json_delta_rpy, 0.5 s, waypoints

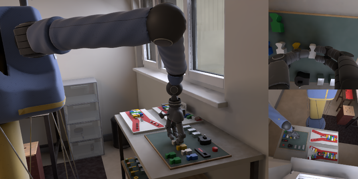R 642 -384 32, 0 1 -100, 15 99 1, 15, tips 0 -22 159, 15 15 160, -15 16 161. Camera 59 -1309 537, 37 90 -21, 92 -39 -7

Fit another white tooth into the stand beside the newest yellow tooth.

{"arm": {"position": {"x": 5.1, "y": 176.7, "z": 30.7}, "rotation": {"roll": 0.0, "pitch": 0.1, "yaw": 0.0}, "grip": 0.00, "thumb": {"thumb_x": 0.0, "thumb_y": 5.2, "thumb_z": -2.9}, "index": {"index_x": 0.0, "index_y": -3.9, "index_z": -1.9}, "middle": {"middle_x": 0.0, "middle_y": -5.2, "middle_z": -2.2}}}
